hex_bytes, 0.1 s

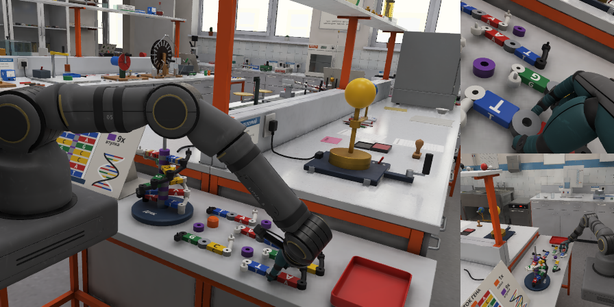R 134 474 758, -36 90 23, 50 -2 86, 18, tips 13 18 105, 12 60 105, 5 38 54. Base. Camera 487, 2 27 96, 100 -7 0

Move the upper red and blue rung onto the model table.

83980B799800800800BBF8027EF7FF8008127FF800800800800800800
